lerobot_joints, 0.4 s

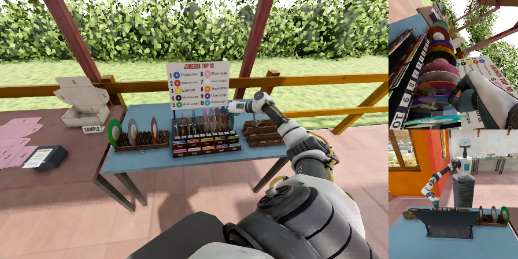R joints 16 66 72 108 -54 -85, 512 -569 171, 52 -8 -85, 61 73 30, 0, tips 14 42 124, 17 52 126, 7 45 63, -10 43 56, -22 41 51. Torso joints 355. Base. Head -32 43. Camera 77 -50 680, 60 -38 -70, -52 -85 1
{"j1.pos": 15.7, "j2.pos": 65.7, "j3.pos": 72.4, "j4.pos": 108.3, "j5.pos": -54.1, "j6.pos": -84.7, "grip.pos": 0, "thumb_x.pos": 13.5, "thumb_y.pos": 41.8, "thumb_z.pos": 123.8, "index_x.pos": 17.3, "index_y.pos": 52.4, "index_z.pos": 125.7, "middle_x.pos": 6.6, "middle_y.pos": 45.1, "middle_z.pos": 62.6, "ring_x.pos": -9.9, "ring_y.pos": 43.0, "ring_z.pos": 56.2, "little_x.pos": -21.7, "little_y.pos": 41.5, "little_z.pos": 51.1, "t1.pos": 355.4, "forward.pos": 0.0, "left.pos": 0.0, "turn_left.pos": 0.0, "pan.pos": -31.5, "tilt.pos": 43.0}

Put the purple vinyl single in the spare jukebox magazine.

{"j1.pos": 15.7, "j2.pos": 65.7, "j3.pos": 72.4, "j4.pos": 108.4, "j5.pos": -54.0, "j6.pos": -84.7, "grip.pos": 2, "thumb_x.pos": 14.8, "thumb_y.pos": 33.8, "thumb_z.pos": 124.0, "index_x.pos": 15.9, "index_y.pos": 60.1, "index_z.pos": 124.8, "middle_x.pos": 6.6, "middle_y.pos": 44.1, "middle_z.pos": 67.6, "ring_x.pos": -9.9, "ring_y.pos": 41.0, "ring_z.pos": 59.2, "little_x.pos": -21.7, "little_y.pos": 40.5, "little_z.pos": 52.1, "t1.pos": 355.4, "forward.pos": 0.0, "left.pos": 0.2, "turn_left.pos": 0.0, "pan.pos": -31.5, "tilt.pos": 43.0}
